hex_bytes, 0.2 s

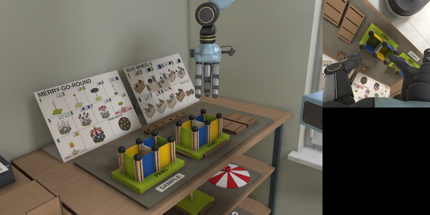R 162 374 1171, 0 100 1, -16 1 -99, 70, tips 0 -48 174, 30 124 157, 0 45 177, -30 124 157. Camera 627, -2 36 93, 100 5 0

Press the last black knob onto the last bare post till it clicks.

done
